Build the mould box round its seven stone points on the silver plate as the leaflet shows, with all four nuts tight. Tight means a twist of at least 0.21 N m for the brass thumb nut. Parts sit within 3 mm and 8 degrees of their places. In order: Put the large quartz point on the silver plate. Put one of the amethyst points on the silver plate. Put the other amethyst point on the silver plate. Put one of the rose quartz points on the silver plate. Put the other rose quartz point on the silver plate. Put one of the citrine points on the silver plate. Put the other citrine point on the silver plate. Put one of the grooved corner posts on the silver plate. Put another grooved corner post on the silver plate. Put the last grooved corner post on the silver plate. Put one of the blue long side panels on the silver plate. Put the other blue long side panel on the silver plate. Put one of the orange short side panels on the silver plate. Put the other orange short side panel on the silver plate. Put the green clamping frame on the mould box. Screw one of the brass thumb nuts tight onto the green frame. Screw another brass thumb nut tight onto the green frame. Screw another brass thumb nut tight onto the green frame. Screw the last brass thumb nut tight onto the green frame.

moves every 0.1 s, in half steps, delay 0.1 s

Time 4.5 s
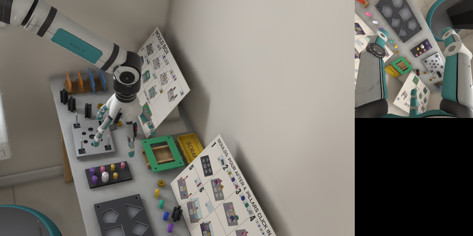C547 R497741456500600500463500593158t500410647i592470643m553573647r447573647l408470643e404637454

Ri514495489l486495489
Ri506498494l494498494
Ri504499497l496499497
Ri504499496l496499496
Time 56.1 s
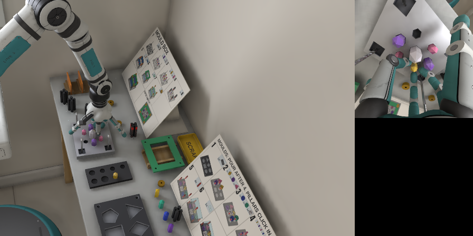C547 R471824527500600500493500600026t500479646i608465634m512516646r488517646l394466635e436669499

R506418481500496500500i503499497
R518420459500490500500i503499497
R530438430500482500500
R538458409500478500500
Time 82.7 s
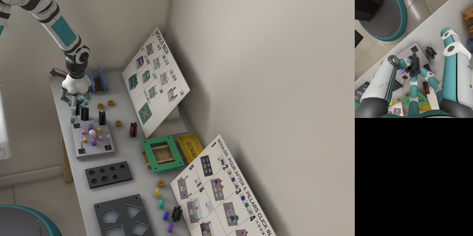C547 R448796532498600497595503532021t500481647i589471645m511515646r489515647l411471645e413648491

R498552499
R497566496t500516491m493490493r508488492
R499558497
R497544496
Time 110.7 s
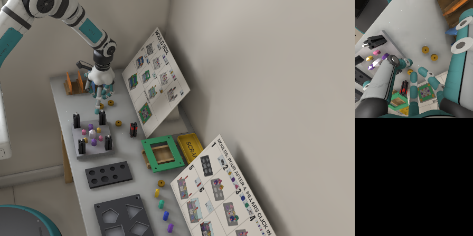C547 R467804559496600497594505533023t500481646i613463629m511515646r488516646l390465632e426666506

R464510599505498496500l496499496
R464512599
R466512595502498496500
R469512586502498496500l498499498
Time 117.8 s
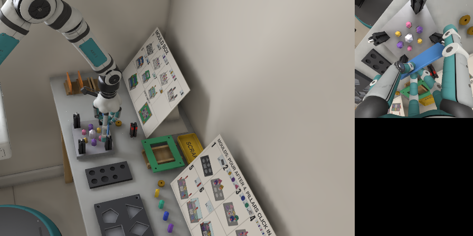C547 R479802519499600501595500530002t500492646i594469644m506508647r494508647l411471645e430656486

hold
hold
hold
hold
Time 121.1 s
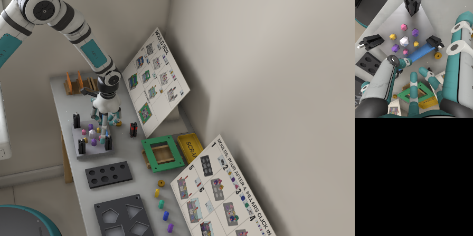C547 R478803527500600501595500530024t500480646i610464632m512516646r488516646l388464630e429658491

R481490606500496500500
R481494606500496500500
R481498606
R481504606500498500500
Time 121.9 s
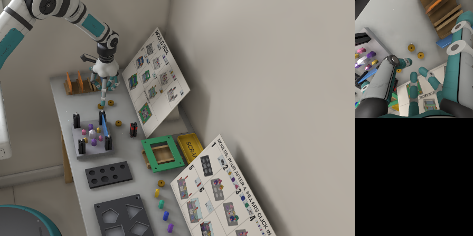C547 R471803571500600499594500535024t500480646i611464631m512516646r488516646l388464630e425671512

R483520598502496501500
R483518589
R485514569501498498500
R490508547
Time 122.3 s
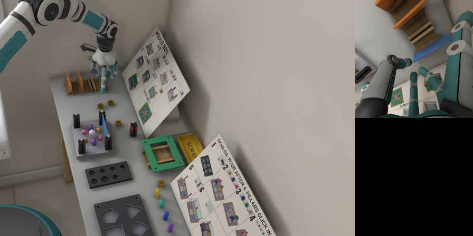C547 R467808595500600499593501537024t500480646i611464631m512516646r488516646l388464630e423688524

R495504522
hold
hold
hold
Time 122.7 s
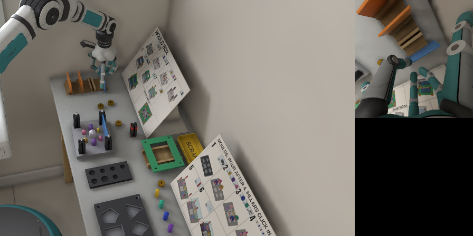C547 R466810600500600499593500537024t500480646i611464631m512516646r488516646l388464630e423691526

hold
R498512495
R498526492502502501500
R498532495
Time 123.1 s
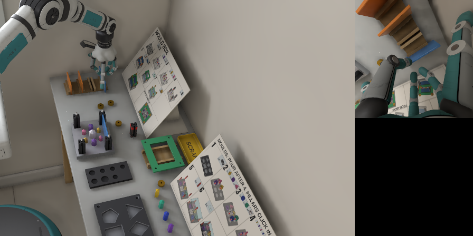C547 R466812599500600500593500537024t500480646i611464631m512516646r488516646l388464630e423692526

R499532497500502500500
R497530496
R497522496
R499512497
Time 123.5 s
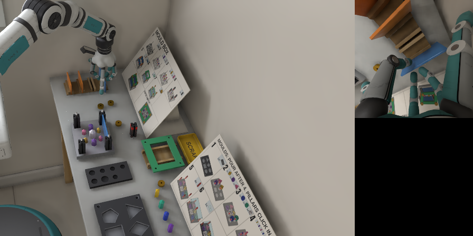C547 R466818599500600500593500536024t500480646i611464631m512516646r488516646l388464630e424696527

hold
hold
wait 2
Rt500502500i502499498r501499500
Rt500505500m497497500r503496500
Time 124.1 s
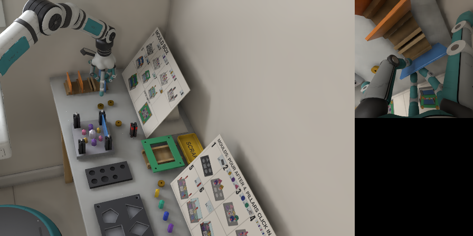C547 R466820599500600500593500536024t500480646i611464631m512516646r488516646l388464630e424697528

hold
Rt500505500r503496500
Rt500505500m497496500r503496500
Rt500505500m498496500r503496500
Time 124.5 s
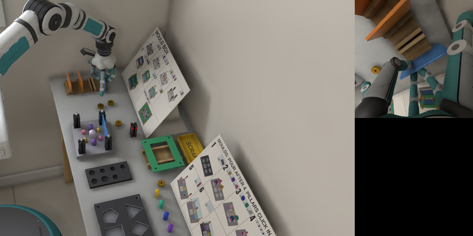C547 R466820599500600500593500536014t500487647i611464631m509513646r491512647l388464630e424697528

Rt500505500m498496500r503496500
Rt500505500m497496500r503495500
Rt500505500m497496500r504495500
Rt500500499m496496500r501499499
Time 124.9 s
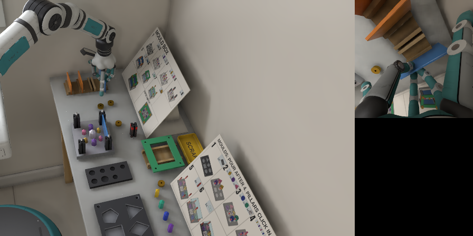C547 R466820599500600500593500536006t500491647i611464631m507509647r493509648l388464630e424697528

Rt500507495i501500499m496495496r505494495
Rt500513491i498501501m493491492r508490491l503501503
Rt500519488i495502504m491488489r511486489l507502506
Rt500517489i494502505r510487490l508502507
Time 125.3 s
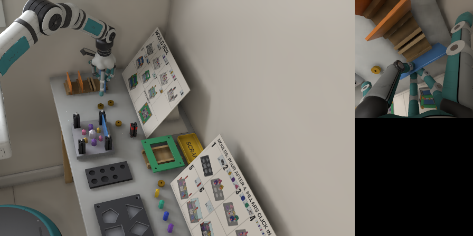C547 R466820599500600500593500536003t500492646i608465633m506508646r494508647l389464631e424697528

Ri495501504l507502506
Ri497501502l506502505
R499492497l505502504
R499474497
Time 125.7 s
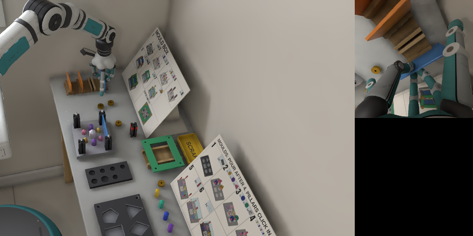C547 R466820599500600500593500536003t500492646i601467640m506508646r494508647l397466638e424697528

R498454492i497501502m491489491
R494444465i496501503l501500501
R492448436
R489458412500502500500
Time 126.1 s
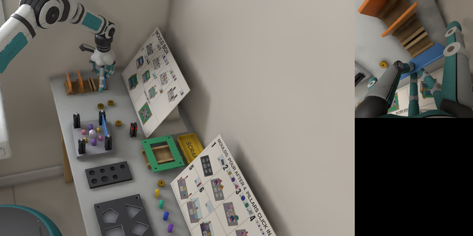C547 R465811594500600500593500535003t500492646i598468641m506508646r494508647l400467640e423689525

R486468397i502499499
R486474392499502502500
R486476392
R486476392498502499500
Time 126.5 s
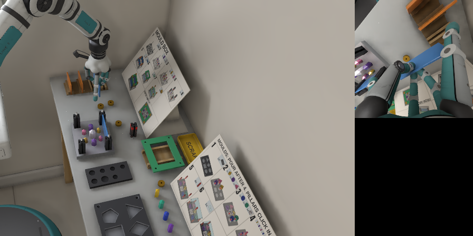C547 R463804573500600501594500534003t500492646i597468642m506508646r494508647l400467640e422671514

R486474392498502499500
R486474392
R488474393499502502500
R486476392
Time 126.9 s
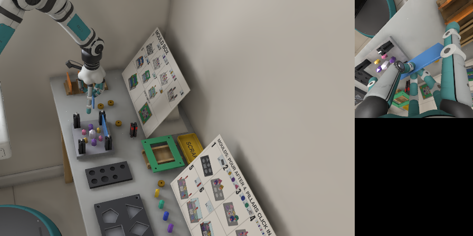C547 R459799547500600500594500533003t500492646i597468642m506508646r494508647l400467640e419655498

R486476392500502500500
R486474392498502499500m492490492r510486489l501500500
R487476395497502501500
R487484399l501501501
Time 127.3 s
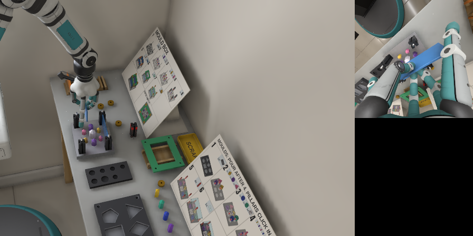C547 R456794524500600500595500532003t500492646i597468642m506508646r494508646l401468640e415646485

R489494412500502500500l504502503
R492514443
R496528475l501500500
R498522492
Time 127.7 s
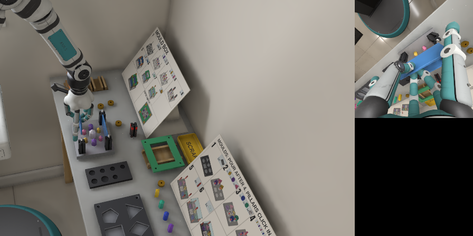C547 R454795511500600501595500531003t500492646i597468642m506508646r494508646l404469643e414644479

R501506498l499499499
Rl502501501
Rl504501502
hold
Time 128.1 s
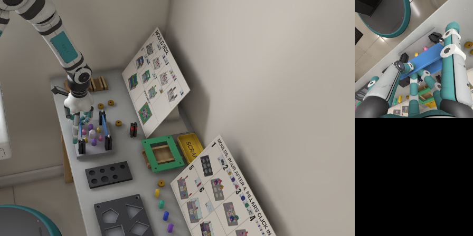C547 R455797511500600500595500531003t500492646i597468642m506508646r494508646l404469642e416645481

R498504499l503501502
R498508499l503501501
R499508497
R497508496
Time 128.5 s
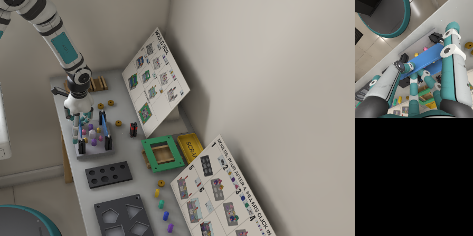C547 R454799511500600500595500531003t500492646i597468642m506508646r494508646l408470644e417646481

R497510496m492490493l502501501
R499510497
R499508497
R499508497
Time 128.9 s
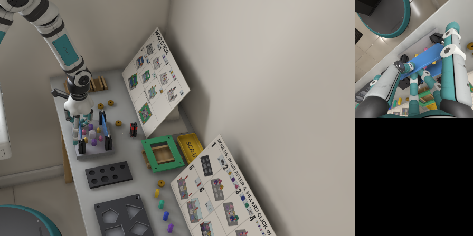C547 R454801511500600500595500531003t500492646i597468642m506508646r494508646l411471645e419647483

R499508497
R499508497
hold
R498500499
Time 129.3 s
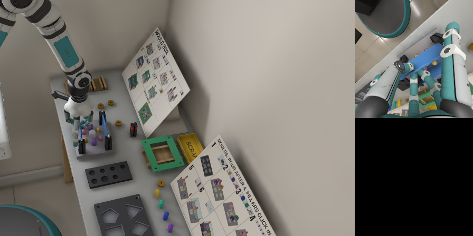C547 R454803511500600500595500531003t500492646i597468642m506508646r494508646l411471645e420648484

hold
hold
R499522497
R499544497
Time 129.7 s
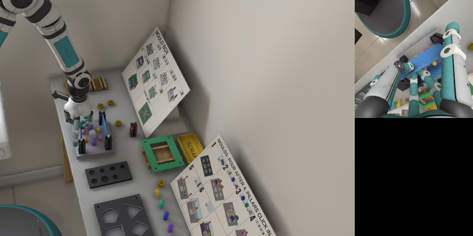C547 R454804511500600500595500531003t500492646i597468642m506508646r494508646l411471645e420648484

R499550497
R499542497
R497532496t501517489m492491493
R499522497
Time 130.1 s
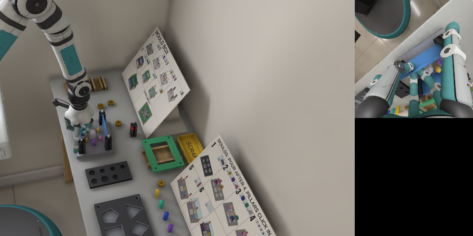C547 R454814511500600500595500531003t500492646i597468642m506508646r494508646l411471645e427655489

R499510497
hold
hold
Rt501509495i501500499m496495497r505492495
Rt500500499i501500500m500499500r500499500
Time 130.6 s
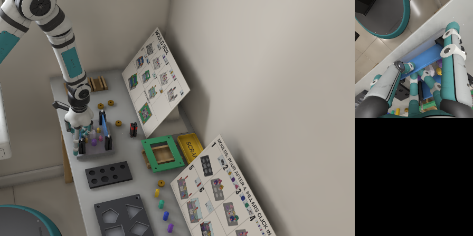C547 R454816511500600500595500531003t500492646i597468642m506508646r494508647l411471645e429657491

Rt500499500m500501500r500501500
Rm500501500r500501500
Rt500500499m500501499r500501499
Rt500499499i499500501m501501499r499501499
Rt500495499i500500501m502503499r498503499l498499499
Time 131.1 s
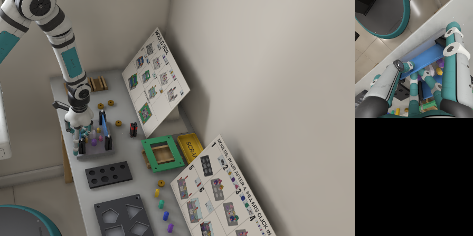C547 R454816511500600500595500531007t500490646i598468641m508510647r493510647l411471645e429657491

Rt500490500i508497495m504506500r496506500l488496493
Ri511496492r496506500l487496492
Rt500494501i509497493l487496492
Ri505499496l488496491
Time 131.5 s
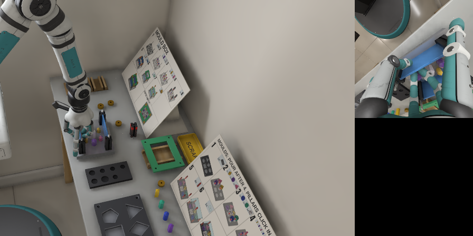C547 R454816511500600500595500531022t500480646i606465636m511515646r489515646l400467639e429657491

Ri506498494l491497493
R499486497i506498495l492497494
R499464497
R496444511l496499497
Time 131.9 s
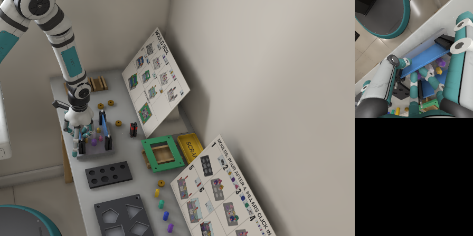C547 R454814511500600500595500531024t500480647i611464631m512516647r489516646l389464631e428656490

R491434534
R487444561
R484464587500498500500
R483482602
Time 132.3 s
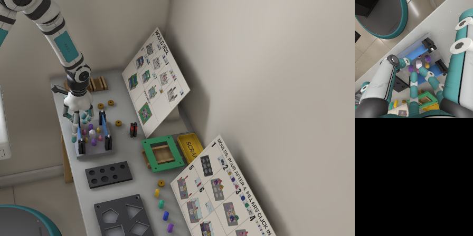C547 R452802524501600500595499531024t500480647i613463629m512516647r489516646l387464629e417650490

R482492604499498502500
R480498603
R480502603502498501500
R480506603503496499500
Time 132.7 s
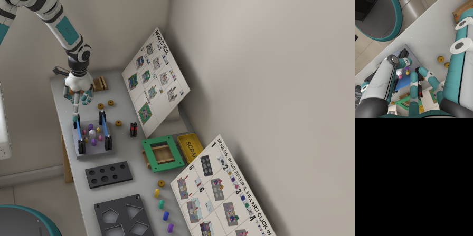C547 R449801544500600499595500532024t500480647i613463629m512516647r489516646l387464629e415653498

R480510603
R480516603502498501500
R480518603502498501500
R482518600
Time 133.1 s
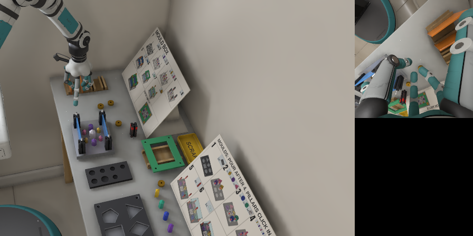C547 R445804568500600499594500534024t500480647i613463629m512516647r489516646l387464629e413661510

R482518595503498499500
R485518578
R488512555502498501500
R492506532
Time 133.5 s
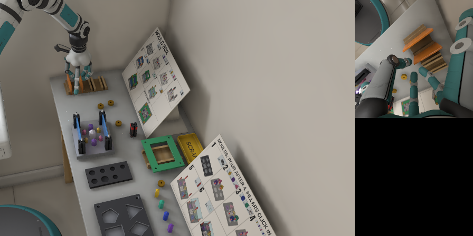C547 R442809587500600499594500535024t500480647i613463629m512516647r489516646l387464629e412672521

R496500511
hold
R499498497
hold
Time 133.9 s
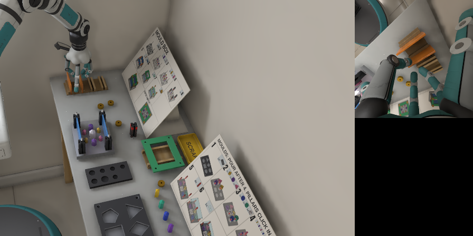C547 R441809590500600500593500536024t500480647i613463629m512516647r489516646l387464629e412675523

R502506501
R506518506
R506528506
R504532505501502498500
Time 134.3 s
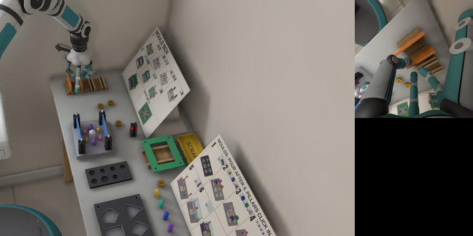C547 R442812591500600500593500536024t500480647i612463630m512516647r489516646l387464629e412677524

R500532500
R498528499i503501498
R498518499
R498508499
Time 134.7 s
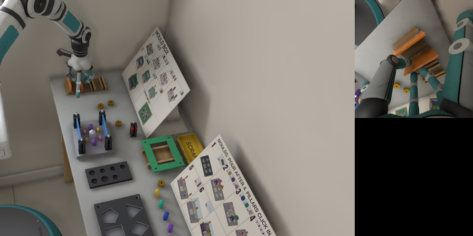C547 R442820591500600500594500535024t500480647i611463631m512516647r489516646l387464629e414683527

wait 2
Ri504500497
Rt500503500i503500497m498497500r501497500
Rt500505500m497496500r502496500
Rt500505500i503500498m497496500
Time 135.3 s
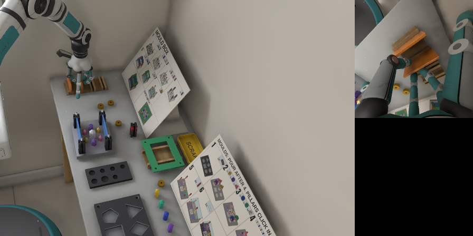C547 R442820591500600501594500535023t500480647i610464631m511516647r489516646l387464629e414683527

Rt500505500m497496500r503496500
Rt500505500m497496500r503496500
Rt500505500m497496500r503496500
Rt500505500m496495500r503496500
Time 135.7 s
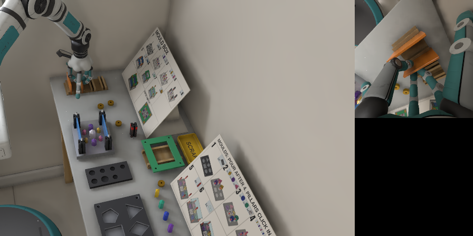C547 R442820592500600500594500535010t500487647i610464631m508510647r492511647l387464629e414683527

Rt500505500m496495500r503496500
Rt500502500m496495502r504496500
Rt500502499m498497498r503498499
Rt500508495i500501500m494492493r505494495l501500501
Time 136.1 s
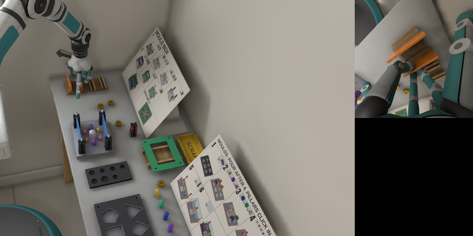C547 R442820592500600500594500535005t500490648i610464632m506508649r493509648l387464629e414683527

Rt500515491i496502503m490488488r509490491l504501504
Rt500518488i494502505m488485487r510487489l507502506
Rt500515491i494502505m490488490r509489492l507502506
Rt500511493i494502505m492489492r507491494l506502505
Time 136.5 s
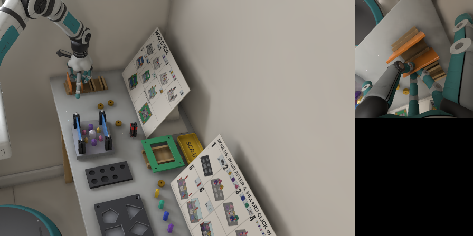C547 R442820592500600500594500535002t500492646i606465635m506507648r494507647l392465633e414683527

Ri494502504l506502505
Ri494502504m491489491r507491493l506502505
Ri494502504
R499484497i493502504
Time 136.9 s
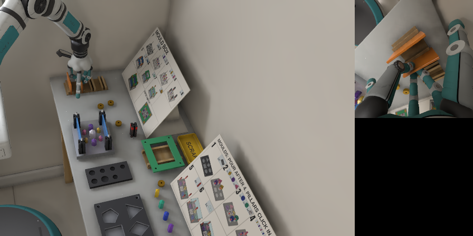C547 R442820592500600500594500535003t500491646i599468640m506507648r494507647l398467639e414683527

R499462497
R505444482500488500500
R518436455500466500500i496502502r507492494
R528438429500446500500t500512492i496502502r507491493
